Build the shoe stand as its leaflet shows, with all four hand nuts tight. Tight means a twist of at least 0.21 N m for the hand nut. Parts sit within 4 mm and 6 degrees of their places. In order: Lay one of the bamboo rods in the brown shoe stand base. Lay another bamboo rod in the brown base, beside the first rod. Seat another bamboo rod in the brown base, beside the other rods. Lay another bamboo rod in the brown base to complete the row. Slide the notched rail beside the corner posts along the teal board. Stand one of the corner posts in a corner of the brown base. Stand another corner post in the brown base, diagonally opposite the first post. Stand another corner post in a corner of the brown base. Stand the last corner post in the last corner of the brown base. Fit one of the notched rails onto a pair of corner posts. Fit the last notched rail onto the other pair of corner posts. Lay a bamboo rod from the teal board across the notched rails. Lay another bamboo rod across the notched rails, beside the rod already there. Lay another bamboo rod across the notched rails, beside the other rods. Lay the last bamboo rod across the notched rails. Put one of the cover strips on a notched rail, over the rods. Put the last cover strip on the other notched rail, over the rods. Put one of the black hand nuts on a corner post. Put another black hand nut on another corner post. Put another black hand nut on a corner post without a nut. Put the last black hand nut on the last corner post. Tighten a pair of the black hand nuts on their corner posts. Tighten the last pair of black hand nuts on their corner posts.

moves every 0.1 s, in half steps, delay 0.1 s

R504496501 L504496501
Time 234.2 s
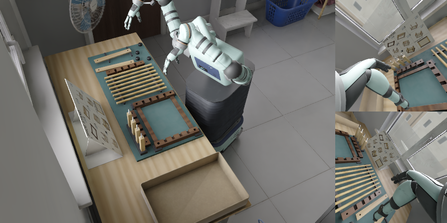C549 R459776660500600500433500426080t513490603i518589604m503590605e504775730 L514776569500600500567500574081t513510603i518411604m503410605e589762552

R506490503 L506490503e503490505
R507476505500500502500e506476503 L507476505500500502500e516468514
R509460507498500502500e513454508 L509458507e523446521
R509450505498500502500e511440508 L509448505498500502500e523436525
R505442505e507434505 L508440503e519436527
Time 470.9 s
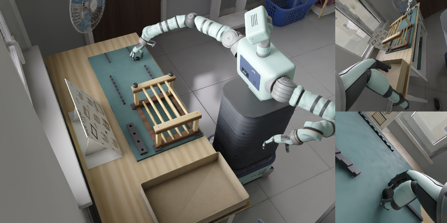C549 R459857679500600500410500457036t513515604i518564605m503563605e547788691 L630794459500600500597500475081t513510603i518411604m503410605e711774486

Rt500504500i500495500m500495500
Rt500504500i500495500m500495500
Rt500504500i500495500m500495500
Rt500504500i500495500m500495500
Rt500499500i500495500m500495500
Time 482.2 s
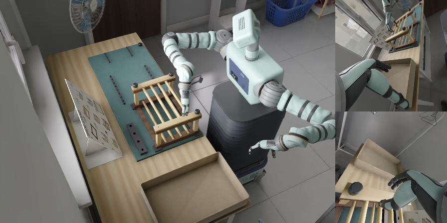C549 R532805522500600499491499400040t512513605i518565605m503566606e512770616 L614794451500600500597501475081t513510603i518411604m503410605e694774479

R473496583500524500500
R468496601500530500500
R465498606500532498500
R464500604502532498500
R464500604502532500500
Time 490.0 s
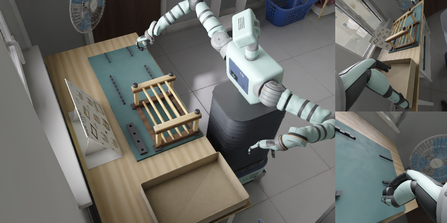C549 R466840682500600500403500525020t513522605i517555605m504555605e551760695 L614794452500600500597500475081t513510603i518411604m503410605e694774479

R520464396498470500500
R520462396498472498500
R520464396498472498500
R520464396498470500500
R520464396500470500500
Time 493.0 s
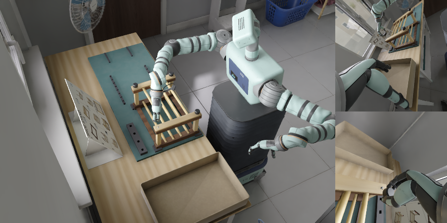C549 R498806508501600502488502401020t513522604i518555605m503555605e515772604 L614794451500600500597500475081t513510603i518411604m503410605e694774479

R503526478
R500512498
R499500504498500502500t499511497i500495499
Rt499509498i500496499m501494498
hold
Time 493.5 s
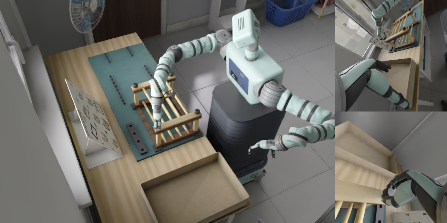C549 R499811503500600501492501400020t513522604i518555605m503555605e518776596 L614794452500600500597500475081t513510603i518411604m503410605e694774479

hold
hold
hold
hold
R501496508
hold
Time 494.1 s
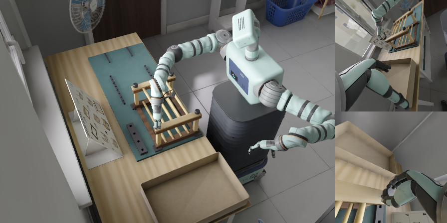C549 R499811503500600500492500400021t512522605i518555605m504555605e518776596 L614794451500600500597500475081t513510603i518411604m503410605e694774479

hold
hold
R503502505
R505508507502500500500
Rt501510498
hold
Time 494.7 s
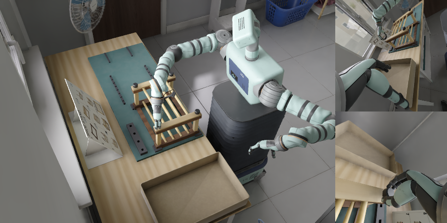C549 R499812504500600501492501400021t512522605i518555605m504555605e518776597 L614794451500600500597500475081t513510603i518411604m503410605e694774479

R504498503
hold
hold
hold
R500500502
R500504502500502502500
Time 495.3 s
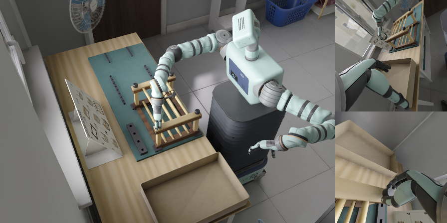C549 R499813504500600501492501400021t513522605i518555605m504555605e518777597 L614794451500600500597500475081t513510603i518411604m503410605e694774479

R500502502500514502500
R499502504500530502500
R502502502498556500500t500512497i499495499m500493498
R502498502498580500500e507452495
R502498502500594500500t501514496m500493497
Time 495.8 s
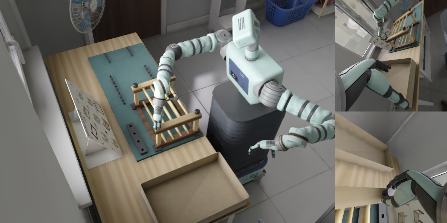C549 R499814503500600501468501405021t513522605i518555605m504555605e517774598 L614794451500600500597500475081t513510603i518411604m503410605e694774479

R502498502500600500500i500494498m500492497
R502498502498604502500
R500498502500602502500
R500498502500594502500
R502498502500582500500
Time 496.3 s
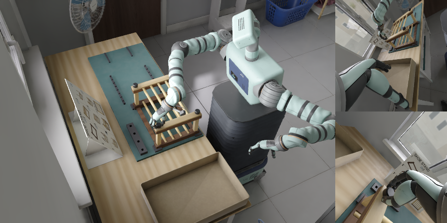C549 R499814503500600500405500469020t513522604i518555605m503555605e527763586 L614794451500600500597500475081t513510603i518411604m503410605e694774479

R503498505500550500500
hold
hold
hold
R502496502t501509498i499497499m500495498
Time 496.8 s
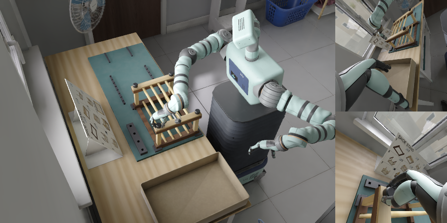C549 R499814503500600499400500508020t513522604i518555605m503555605e535764576 L614794451500600500597500475081t513510603i518411604m503410605e694774479

R502496502t500503500i500499500m500498500
Rt500499500i500501500m500501500
R501492504t500499500m500501500
R501480504t500498500i500502500m500502500
R501468504t500498500i500502500m500502500
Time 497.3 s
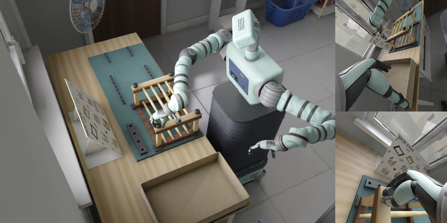C549 R499813503500600500400500507024t513520605i518556605m503557605e535764576 L614794451500600500597500475081t513510603i518411604m503410605e694774479

R501458504t500495500i500506500m500506500
R501458504t500493500i500508500m500508500
R503474505t500495500
hold
hold
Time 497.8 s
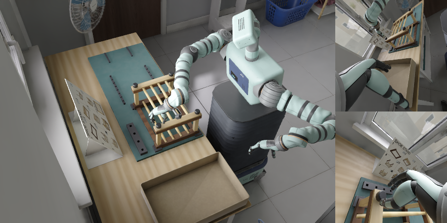C549 R499805503500600499400500507038t513514605i518564605m503564605e536760576 L614794451500600500597500475081t513510603i518411604m503410605e694774479

R499496504
B501499500
B506495501
B513488503
B516485504
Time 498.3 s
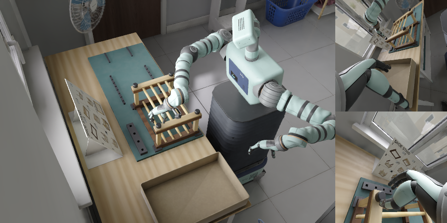C549 R498805503500600500400500507039t513513605i518565605m503566605e535760577 L613794451499600500597501475081t513510603i518411604m503410605e693774479

B512489502
hold
hold
hold
hold
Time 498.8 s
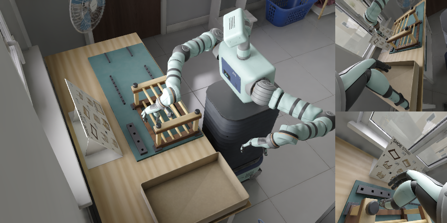C549 R491805505500600499400500507039t513513605i518565605m503566605e529760578 L606794454500600500597500476081t513510603i518411604m503410605e688774482

hold
hold
hold
hold
hold
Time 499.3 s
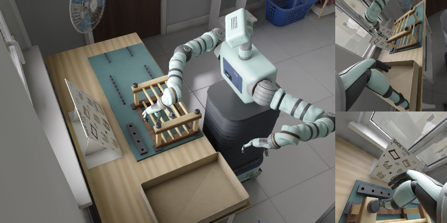C549 R491805505500600499400500507039t513513605i518565605m503566605e529760578 L606794454500600500597500475081t513510603i518411604m503410605e688774481

R503496506500498500500 L499496504m500501500
R491498525500484500500 L472498516500494500500t500494501i500506501m500506500
R482498546500468500500 L443502531500488500500t500489501i500511501m500512500
R475498567500454500500 L422504542500482500500t500489501i500512501m500512500
R473496579500446498500 L409504548498478500500t500488500i500511500m500512500
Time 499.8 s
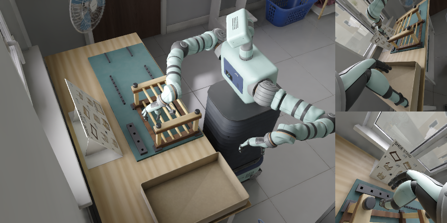C549 R489805511499600500401499490039t513513605i518565605m503566605e518757592 L599795457500600501598500482071t513503605i518420606m503419605e684771478

R475494581500440498500 L404504550498474502500t500489500i500511500m500512500e449468457
R473496581500440498500 L403504547500470502500t500488500i500511500m500512500e440464453
R473496579500440498500 L403506547500466502500t500495500i500502500m500502500e424460451
R471498581500438498500 L402506549500464502500t501482498i500510499m500505499
R469498583500440500500 L402504549499462504500t500498500i500503500m500503500
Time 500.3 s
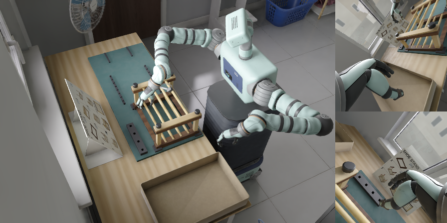C549 R482805532500600500421500438039t513513605i518565605m503566605e504762625 L572797469501600500600499509044t513489605i518432606m503432605e665760465

R471496583500440500500 L400504551499460504500t500493499i500506499m500505499
R473496581500440498500 L402506551500456502500t499504500i500499500m500501500
R471496581500440498500 L402506549500452502500e347466481
R471498581500438498500 L401506549498450502500e340460501
R471498581500440498500 L402504549498448502500
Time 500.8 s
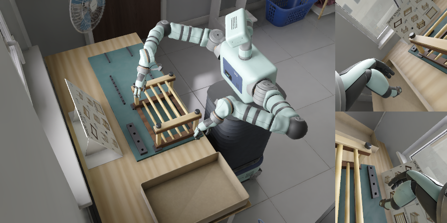C549 R474804551500600500461500408039t513513605i518565605m503566605e503769643 L548800481501600501590499544035t513484604i518437605m503436605e636753458

R471498581500442498500 L402504549497444504500
R474498575500444500500 L403504547497442504500
R480506558500454500500 L403506547498440502500
R488514541500468498500 L405506548498436502500
R495510522500484498500 L407504544498436502500
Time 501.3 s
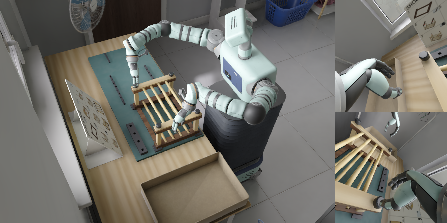C549 R466806572500600499515499401039t513513605i518565605m503566605e504777651 L518802495501600501550499587037t512485604i518436605m503436605e587743477

R501500506502494500500 L416504541498440502500
R504496501 L437510532497452504500
L459516521499466504500
L481510509500482502500
hold
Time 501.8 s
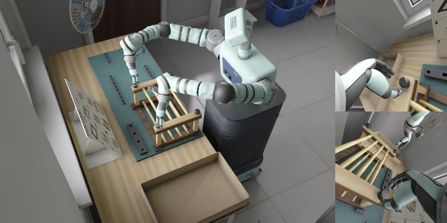C549 R465807574500600500520500402039t513513605i518565605m503566605e504777651 L500806503501600500509500600037t512485604i518436605m503436605e569745496

hold
L502496498
hold
hold
hold
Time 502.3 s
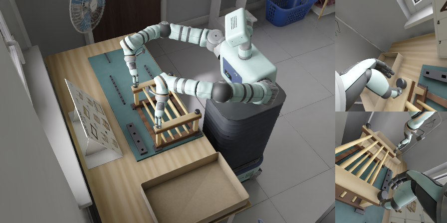C549 R466807574500600500520500402039t513513605i518565605m503566605e504777651 L499806504501600500507500600037t512485604i518436605m503436605e568745498

hold
R505496497
R505496495 L505498497
hold
R504498499 L504498499
hold
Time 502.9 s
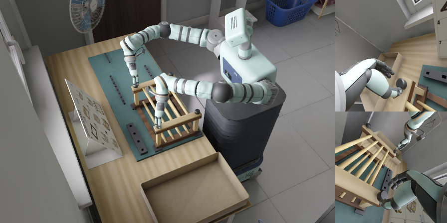C549 R466807573500600500520500402039t513513605i518565605m503566605e504777651 L499806503500600500507500600037t512485604i518436605m503436605e568745498

hold
R504508501t500503500i500497501m501497500 L504510501t500498500i500502500m500502500
R504522499t500505499i500498500m501499500 L506524501t501493500i500504500
R502528498t500510499i500495500m500497500 L504528501t500499500i500501500
R502524498t500502500i500499500m500499500 L502524498t501493499i500504499m500502500
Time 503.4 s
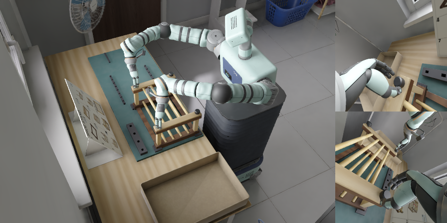C549 R466811573500600500520500402034t513516604i518563605m504564605e504779651 L500810504501600500507500600031t513482604i518439605m503437605e568746497

R504512501t500505499i500496499m500498499 L504514499500500502500t500502500i500499500m500500501
Rt500496500i500501500m500499500
Rt500497500
R504496499i500502501
hold
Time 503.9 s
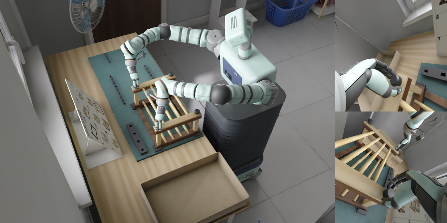C549 R466813573500600500520500402032t513517604i518563605m503562605e504780651 L500813503500600499507501600033t513483604i518438605m503437606e567748497

Rt500504500i500496500m500496500 Lt500496500i500504500m500506499
Ri500494500m500495500
R502496500500502500500t500504500i500494500m500495500 L502498500500502500500i500505500m500506499
Rt500504500i500495500m500495500 Lt500497500i500505500m500504500
R504496501500502500500t499500500i500498500m500499500 L504496501500502500500t500500501i500501500m500499500
Rt500507498i500495498m500498499 Lt501493499i500505499m500501500
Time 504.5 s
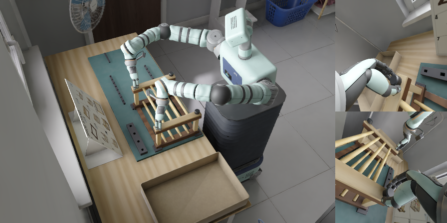C549 R466814573500600500519500402024t513520604i518556606m503557605e504780652 L499813504500600499508501600024t513480604i518442605m504444605e567748497

R502498498500520500500t501515496i499491497m500496498 L502498498500520500500t501485496i500509497m500503498
R502498498502564500500t502518494i499489496m500494497 L502500498502562500500t502482494i499511496m500505498
R504496499502598502500t502517495m500494498 L504498499502598500500t501484495
R506496499500610502500t502517495i500489497m500493498 L506496497502612500500t501483495i499514496m500505499
R506496499498614502500 L505498497502614500500
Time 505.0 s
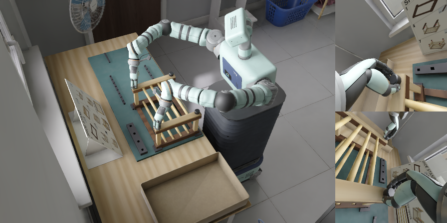C549 R466814573500600501476501403020t512523604i517554605m503557605e506777658 L499813504501600500548500588020t513477604i517442605m503445604e573751486

R504496499500614502500 L502498498502614500500
R502496498500614500500e490462454 L502498498502614502500
R500496498500614502500 L502498498502614502500
R500496500502614502500 L502498498502614500500
R502496500502614502500 L500498498502614500500
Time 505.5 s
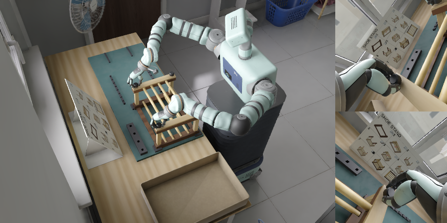C549 R466814573501600500403501474020t512523604i518554605m503557605e506766653 L500813503501600499600499499019t513477604i517442605m503447604e587764467

R502498500502614500500 L500498498502614500500
R502498500502614500500 L500498500502614500500
R502496500504610501500e516456381 L501498504504610501500
R504500501504598499500e538440372 L501496504502598500500
R504500503504588499500e557436364 L501496504500588500500e423522578
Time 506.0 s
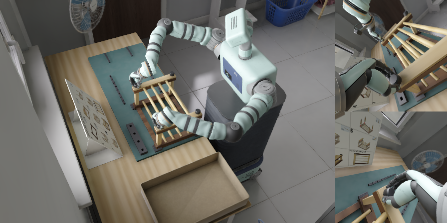C549 R466814573500600499431501572020t512523604i518553605m503557605e507754626 L499813503500600500547500412019t513477604i517442605m503447604e579778470

R502494502502564502500e550462396 L501496504500564500500
R500492500499530504500 L503498505500528498500
hold
Rt504517495 L503496505t501486496i500512497m500502500
Lt500489497i500510498m500501500
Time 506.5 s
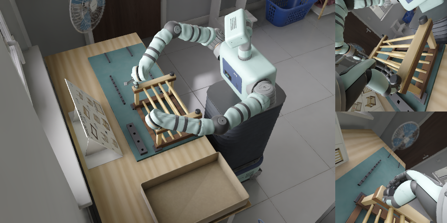C549 R465814573500600500471500596019t512523604i518553605m503557605e516745606 L499813503500600501503501400019t513477604i517443605m503447604e569781481

R504496501
Li500511497
hold
R502496502 L503498505
hold
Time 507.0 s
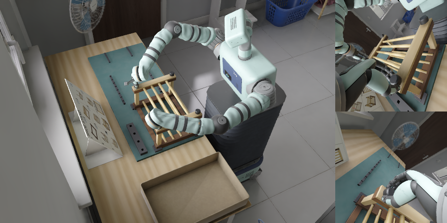C549 R466814573500600500470500596019t514523604i518554605m503556605e516745606 L499813503500600500504500400020t512477604i518443605m503447605e569780482

hold
Rt501516495m501494498 Lt502489497i499510497
R501494504t500508498i499495499m500497499 L506496503500500502500t501495499i500505499m500501500e497510506
R501494504498490502500t500499500i500501500m499500500 L507494505500490502500t500501500i500499500m500499500e505518495
R501494504498450502500m500501500 L508494503500450500500e533528462
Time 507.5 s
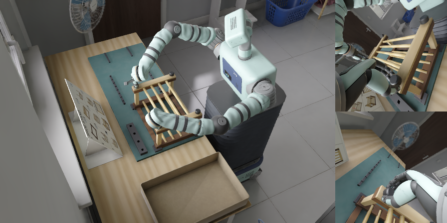C549 R465814573500600500469500595020t514523604i518554605m503556605e516744606 L499813503500600500505500400021t512478604i518442605m503447605e569781481

R504496503500410500500t500499500i500501500m500502500 L506496501500408500500t500501500i500498500m500498500
R506494501500390500500t500498500i500502500m500503500 L506496501500390502500t500502500i500498500m500498500
R506494501500384500500t499497500i500503500m500504500 L504496501502386502500t501503500i500497500m500496500
R504496503500386500500t499495500i500507500m500504500 L502496502502386502500t501504500i500496500m500493500
R502500502498386500500i500506500 L500498502502386500500i500498500m500493500
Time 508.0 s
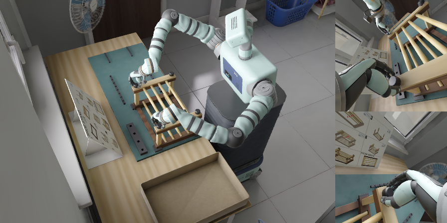C549 R466813573500600500407500536027t514519604i518558605m503560605e513741628 L500813503500600499581499441028t512481604i518439605m503442605e584784467

R500500502498384500500t499498500i499505500m501501500 L502498502502386500500
R501498504498384500500i499501500e498544591 L502498502500388502500m500499500
R503496505498388500500 L502496500500388502500
R502496502498390500500i500499500 L502496500500390500500
R500496502498392500500e488566533 L502496500498392500500
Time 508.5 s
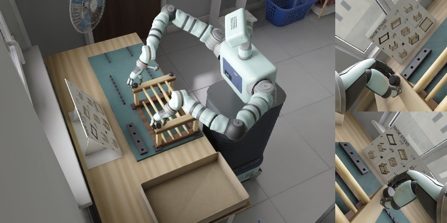C549 R466814573500600501424501435033t513516604i517563605m504562605e511751654 L500813504500600501591499542034t512483604i518437605m503437605e584772468

R500498502498392500500 L502498500498392500500
R500498502498390498500 L500496500498390500500e437442592
R502496498498390498500 L502494500496390497500
R504496499496422497500 L504492501496424497500
R504498499496468497500 L504494501498470500500
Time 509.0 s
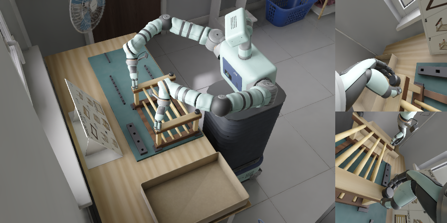C549 R465813574500600501513501401033t513516604i518562605m504562605e506767654 L499813504500600500514500599034t512483604i518437605m503437605e568757488

hold
hold
L504496499
hold
hold
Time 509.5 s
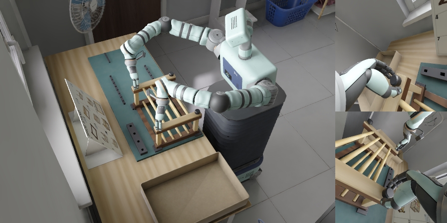C549 R466813573500600500520500402033t513516604i518562605m504562605e505769652 L499813504500600500507500600034t512483604i518437605m503437605e566756492

hold
R504496499
L505498497
hold
hold
Rt499501500i500498500m500499500 Lt501499500i500502500m501501500
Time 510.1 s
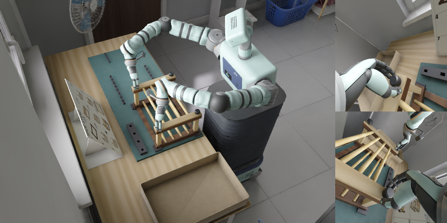C549 R466813573501600500519500402033t513516604i518562605m504562605e505769652 L499813503500600500507500600034t512483604i518437605m503437605e567756492

Rt499504500i500495500m500495500 L502498500t501495500i500505500m501505500
R504498501502502502500i500495500 L502498500500502500500i500505500
Rt500504500i500495500m500495500 Li500506500m500505500
R502496498500502500500t500503500i500496500m500496500 Lt500497500m500505500
R502496498500510500500t500503500i500499500 L504496501500510500500i499503499m499500500
R502498500500550500500i500497499m500499499 L504498501500550500500t501490498i499507498m500501499
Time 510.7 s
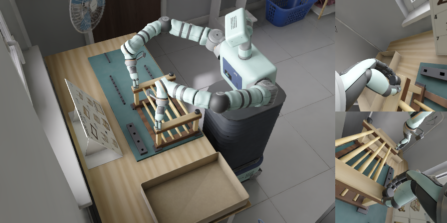C549 R466814573500600500518500402024t512520604i518557606m504557605e505769652 L499813504500600500508500600024t513480604i518443606m504443605e566756492

R504496501502590500500t501511498i500493498m500498499 L504498499502590500500t501483495i499511496m500503498
R506494499500606502500t502517495i499488496m500495498 L506496497502606500500t501482494i500512496m500504498
R506494497498608502500t503518494 L507496495500608502500t501482495i500514496m500505499
R506496497498608502500t504518494i499487496m500492497e511440477 L505496497500610502500
R502494498500610502500m500492498 L502496498502610502500
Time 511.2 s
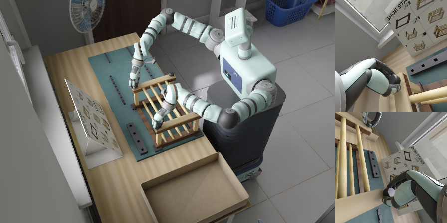C549 R466814574501600501445501417020t511523604i517555605m504556605e510759659 L500814504501600500575500566021t514477604i518443605m503444604e578765474

R502494498500612502500t503517495 L502496498502610500500t500483495
R502494498500614502500 L502496498502612500500
R500494498502614502500 L502496498502614502500
R500494500502614502500 L502494498502614502500
R502494500502614500500 L502494500502614500500
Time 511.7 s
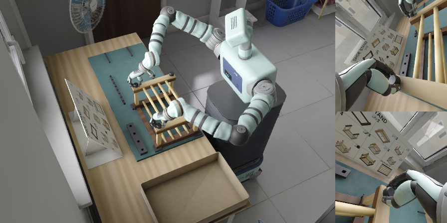C549 R465814573501600499400501507020t512522604i518555605m503555605e510746641 L500814503500600499595499468020t513477604i518444605m503445605e587778464

R502494500502616500500 L502496502502614500500
R502494502502616500500 L501494504502614500500
R502494502502612500500t503517495i500489497m501494497e520518380 L501494506500612500500
R504494501502574500500 L503494506500576502500
R504492499502528502500 L503494506500530500500
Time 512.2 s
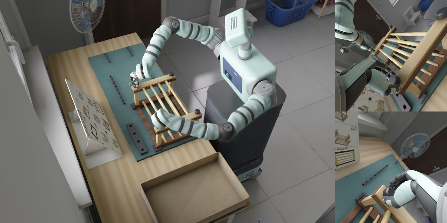C549 R465814573501600499458501591020t512522604i518555605m503555605e515744611 L499814503499600500517500402020t513477604i518444605m503445605e572783478

Rt503515496i499490497m500494498 L505494505t501485495i499512496
Rt502511498i499492498m500495499 L506494503498500500500t501489497i499510498m500503499
R504494501500500500500
Rt502512497
Rt503511497i499493498 Li499510497
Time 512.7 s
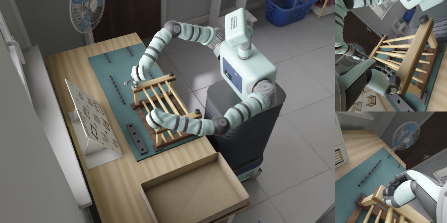C549 R465814573500600499470500595021t512522604i518555605m504556606e516744607 L499813503499600500504500400021t513477604i518443606m503445605e569782481

Rt503510497i499494498m500496498 L505494505
hold
hold
Rt502512497i499492498 L504494503
Rt502513497m500495499
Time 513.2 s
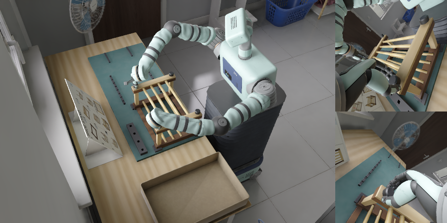C549 R465814573500600500470500595021t513522604i518555605m504556605e516744607 L499813503499600500504500400021t513478604i518444606m503445605e569782481

R504494503t501508498i500495499m500497499 Lt500493498i500506498m500501499
Rt500501500i500499500m500499500 Lt500499500i500501500m500501500
R504494503500482500500t500499500i500501500m500501500 L504494503500480500500t500501500i500499500m500499500
R503494505500438500500t500498500i500502500m500502500 L504494503500436500500t500501500i500498500m500498500
R504496503500400500500t500498500i500502500m500502500 L506496501500400500500t500502500i500498500m500498500
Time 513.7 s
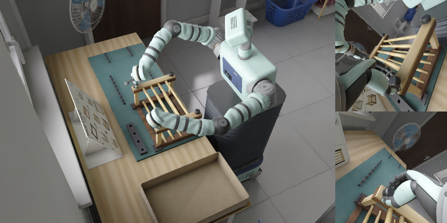C549 R465814573500600500465500594023t513520604i518556606m504556606e516744608 L499813504499600500510500401023t513479604i518443606m503444605e571782480

R506496501500388500500t500498500i500502500m500503500 L506496501502388500500t500502500i500498500m500497500
R504496501500386500500t500496500i500503500m500504500 L504496501502386502500t500504500i500496500m500495500
R502498502498386500500t500498500 L502498500502386502500t500503500m500495500
R502500502498386500500 L500498502502388502500
R502500502498386500500i500502500 L501498504502388500500m500499500
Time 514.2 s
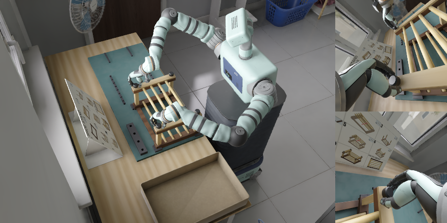C549 R466813573500600501402500520031t513517604i518560606m504561606e511744636 L500813503500600499590499457032t512483604i518438606m503438605e587779465

R501498504498386498500 L502496502500386500500
R503498505498388498500 L502496500498388502500
R502498502498390500500 L502496500498390502500
R500498502498392500500m500501500e487566524 L502496500498392500500
R500498502498392500500 L502496500498392500500i500501499
